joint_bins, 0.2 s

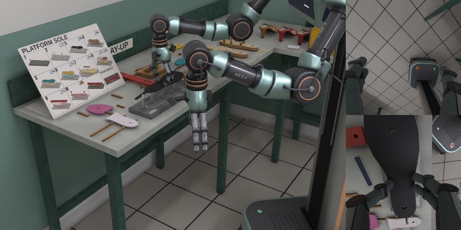R joints 32 -1 69 -1 -103 -133, 576 -224 904, -3 1 -100, -69 72 3, 35, tips 0 -27 145, 12 25 147, -12 24 147. L joints 25 16 90 16 -115 90, 528 335 971, 0 0 -100, 0 -100 0, 126, tips 0 75 145, 12 -74 147, -12 -74 147. Torso joints 816. Base. Camera 700 1359 1584, -9 -88 -47, -99 11 -2

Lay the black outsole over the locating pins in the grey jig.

128 127 123 127 133 128 40 128 128 128 128 128 128 128 128 128 128 128 128 128 128 128 255 128 128 128 128 128 128 128 128 128 128 128 128 128
